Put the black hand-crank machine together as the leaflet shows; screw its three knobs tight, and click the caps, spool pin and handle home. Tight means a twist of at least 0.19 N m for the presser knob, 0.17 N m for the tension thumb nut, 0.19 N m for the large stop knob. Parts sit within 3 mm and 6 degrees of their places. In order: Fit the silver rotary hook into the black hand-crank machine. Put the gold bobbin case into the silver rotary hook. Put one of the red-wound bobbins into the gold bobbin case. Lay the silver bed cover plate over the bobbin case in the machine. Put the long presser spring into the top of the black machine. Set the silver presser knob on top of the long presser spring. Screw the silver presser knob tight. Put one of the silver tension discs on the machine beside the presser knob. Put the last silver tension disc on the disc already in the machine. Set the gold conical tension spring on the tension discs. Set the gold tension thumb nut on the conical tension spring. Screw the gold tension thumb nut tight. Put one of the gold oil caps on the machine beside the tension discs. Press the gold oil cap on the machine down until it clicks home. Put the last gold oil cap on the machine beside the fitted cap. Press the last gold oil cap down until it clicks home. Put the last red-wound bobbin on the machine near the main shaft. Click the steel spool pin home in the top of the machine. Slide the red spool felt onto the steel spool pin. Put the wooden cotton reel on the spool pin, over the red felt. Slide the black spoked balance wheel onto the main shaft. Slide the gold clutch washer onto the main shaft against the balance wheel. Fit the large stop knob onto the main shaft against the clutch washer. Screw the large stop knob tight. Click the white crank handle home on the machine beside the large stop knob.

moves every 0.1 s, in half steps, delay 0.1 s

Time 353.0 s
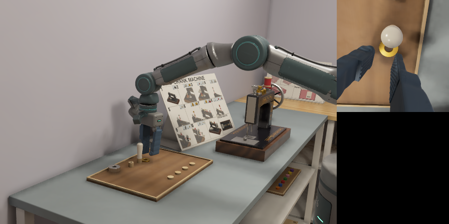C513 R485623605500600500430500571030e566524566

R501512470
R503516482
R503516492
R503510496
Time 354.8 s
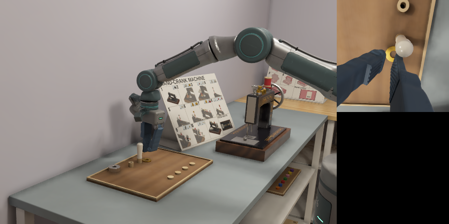C513 R486616599500600500430500571013e568515563

R487468508497474495500
R478486512495462493500
R480508511497468495500
R487524508498480498500
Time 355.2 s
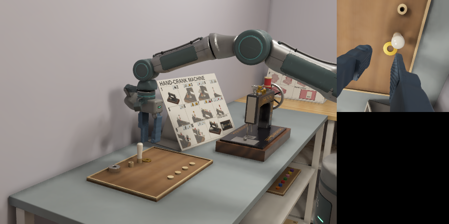C513 R483610602504600498417504556034e565525565

R497542504498490500500
R500554500500496500500
R502550498
R503532496
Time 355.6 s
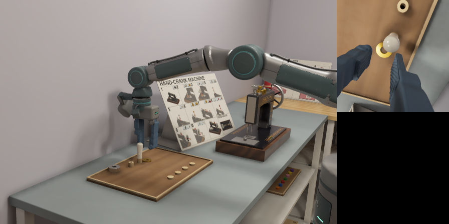C513 R481620603505600497414505551034e562533566

R505514497
hold
hold
hold
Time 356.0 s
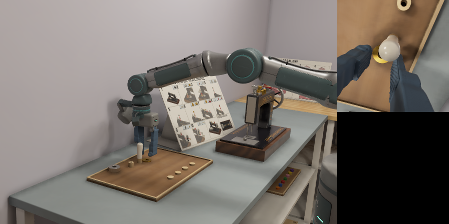C513 R481624603505600498414505551034e562534566

R502504498500500500486
R503512496
R503516496500502500500
R503512496
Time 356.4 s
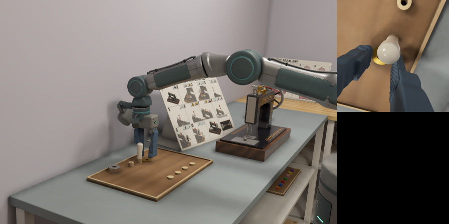C513 R481626602505600497414505551020e562535566

R504508499
R504506499
R502502498
hold
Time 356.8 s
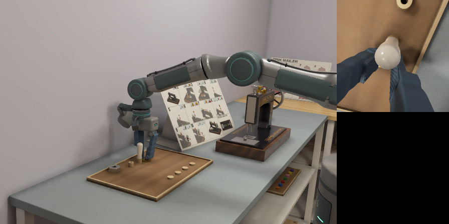C513 R481627603504600497414505551020e562536566

hold
R502500498
R505496497
R512496492
R523496486
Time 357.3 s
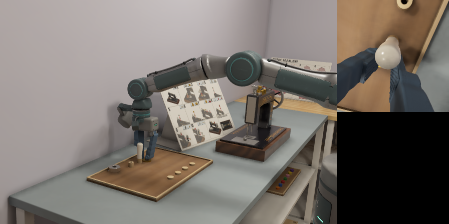C513 R482627602505600497414505552020e562536566

R532496479
R534496479
R532496479
R532496481
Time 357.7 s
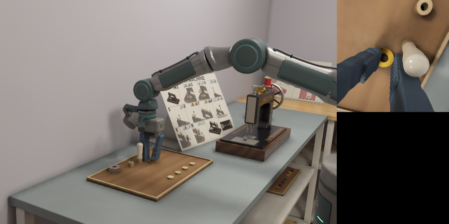C513 R488627599504600498414505551020e565524565

R532496479
R532496479
R532496479
R532496481
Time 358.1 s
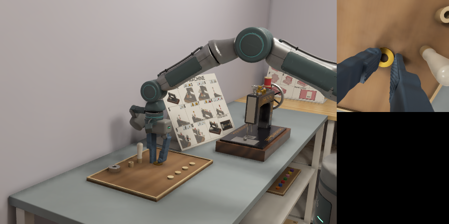C513 R494627595504600498414505551020e568515563

R532496481
R532498481
R530498479
R530496479
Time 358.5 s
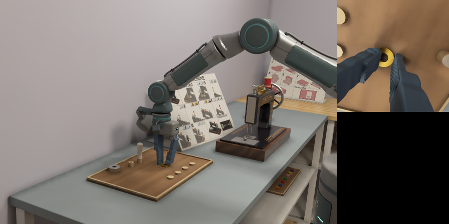C513 R501627591504600497414505551020e570509561

R532496481
R532496481
R529498483
R523496484
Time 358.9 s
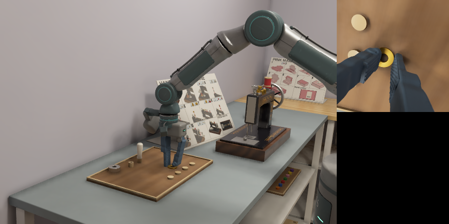C513 R507627587504600498414505551020e573504559

hold
R505492497500498500500
R500484500500490500500
R500478500500478502500
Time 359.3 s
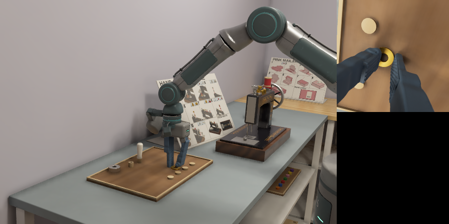C513 R508626587504600498413505549020e574502559

R502480498502464502500
R505484497501454504520
R503488494501450504500
R501488494501448506500
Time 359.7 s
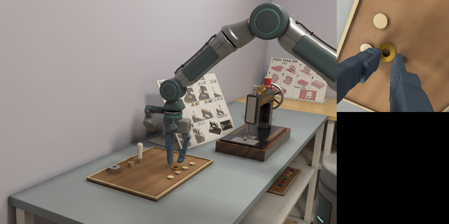C513 R508623586503600499403503525020e575500558

R503492494501448504500
R503492494499448504500
R503492492499448504500
R505492493499448506500
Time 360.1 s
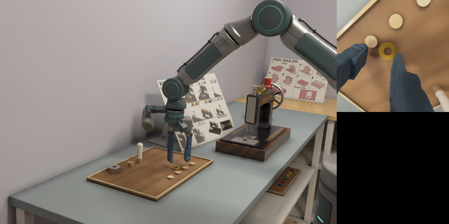C513 R508622585499600500402499482040e577497557

R505492493499448506500
R505494493497448506500
R503496492497448504500
R503496492497448504500
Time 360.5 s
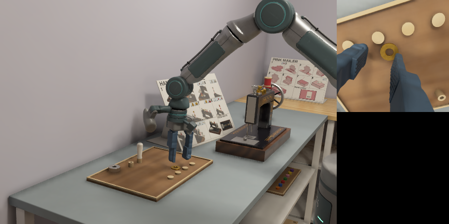C513 R509621584496600498416496447040e578495557

R504496490497448504500
R506496491495450503500
R506496491495450503500
R506496491495450503500
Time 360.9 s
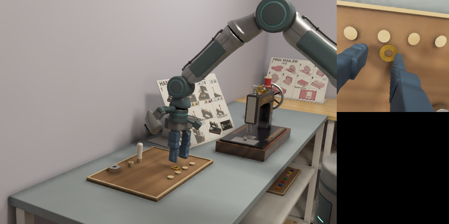C513 R510621583496600494441492420040e579495558

R506496489495450503500
R506498489496450501500
R508500489496452501500
R508504489496456501500
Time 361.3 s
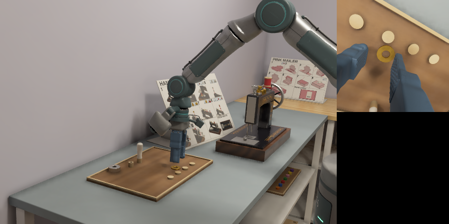C513 R511621581497599489474489404040e579495558

R508508491498470502500
R503512494500486500500
R503508496
hold
